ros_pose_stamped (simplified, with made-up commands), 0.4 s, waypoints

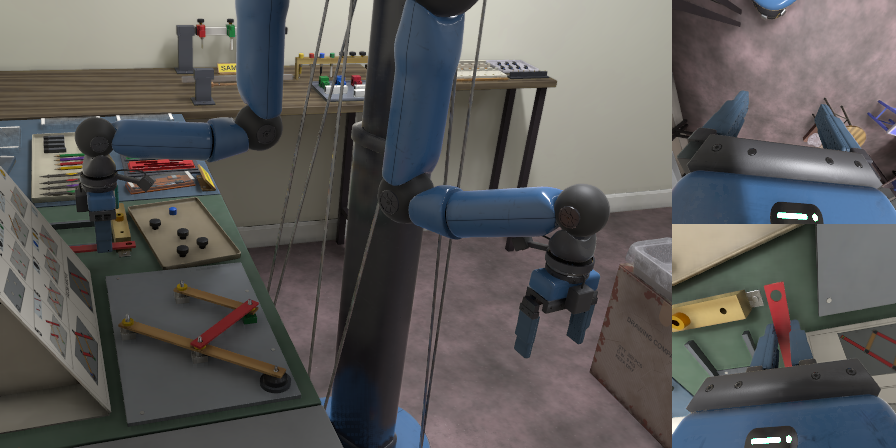R 361 -325 852, 0 0 -100, 46 89 0, 20. L 80 498 938, 0 0 -100, -94 34 0, 94. Base. Camera 1044 894 1604, -67 -59 -45, -69 72 7
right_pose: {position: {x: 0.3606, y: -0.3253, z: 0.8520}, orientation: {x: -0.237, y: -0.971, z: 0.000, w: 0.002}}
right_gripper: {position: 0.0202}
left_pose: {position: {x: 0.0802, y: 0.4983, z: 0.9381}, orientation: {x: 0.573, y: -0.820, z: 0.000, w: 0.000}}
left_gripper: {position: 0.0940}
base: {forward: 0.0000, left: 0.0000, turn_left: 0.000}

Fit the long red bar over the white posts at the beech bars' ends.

right_pose: {position: {x: 0.3604, y: -0.3262, z: 0.8637}, orientation: {x: -0.237, y: -0.971, z: 0.000, w: 0.002}}
right_gripper: {position: 0.0000}
left_pose: {position: {x: 0.0802, y: 0.4985, z: 0.9380}, orientation: {x: 0.573, y: -0.820, z: 0.000, w: 0.000}}
base: {forward: -0.0003, left: -0.0001, turn_left: 0.000}
